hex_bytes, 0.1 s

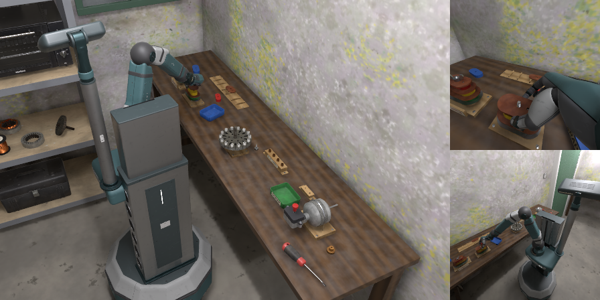R -167 1138 1972, -27 80 53, 90 2 44, 30, tips 15 15 124, 15 75 125, 6 45 63. Base. Camera 2035, 0 63 78, 100 0 0

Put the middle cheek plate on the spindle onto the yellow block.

7F680180E800800800D8E800800800800800800800800800800800800
